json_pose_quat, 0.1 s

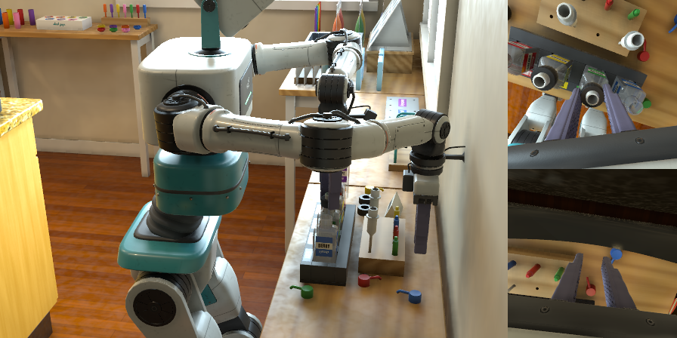R 528 -151 106, 0 0 -100, -8 -100 0, 32. L 335 -44 149, 0 0 -100, 40 -92 -1, 36. Base. Camera 350 -1473 815, -12 92 -38, 99 12 -2
{"right": {"position": [0.528, -0.151, 0.106], "rotation": [0.001, 0.999, -0.041, 0.001], "gripper": 0.032}, "left": {"position": [0.335, -0.044, 0.149], "rotation": [0.003, -0.979, -0.204, 0.001], "gripper": 0.036}, "base": [0.000, 0.000, 0.000]}

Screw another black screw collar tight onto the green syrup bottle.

{"right": {"position": [0.528, -0.150, 0.106]}, "left": {"rotation": [-0.001, -0.999, 0.052, 0.003], "gripper": 0.028}}
